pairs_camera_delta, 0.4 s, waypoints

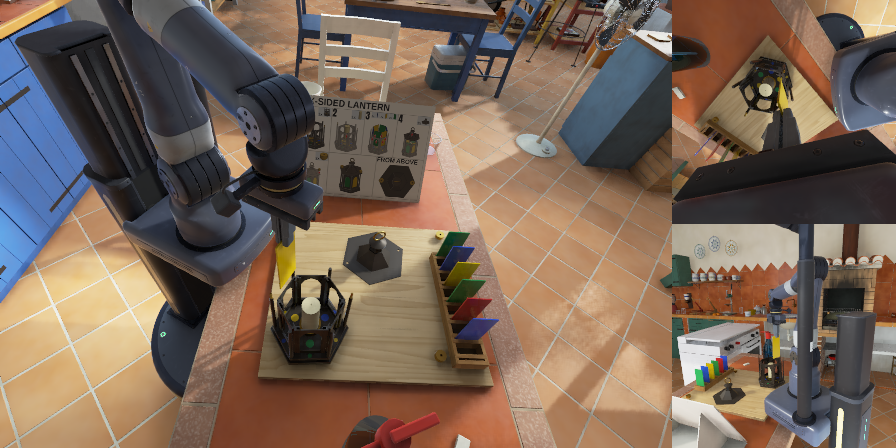R -84 21 533, -8 65 76, -89 -39 25, 2. Base. Camera 748, 8 -65 -75

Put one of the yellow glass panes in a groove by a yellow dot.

position x=+1 y=+16 z=+34 rotation rx=-7.1 ry=-3.2 rz=+2.0 grip=-2
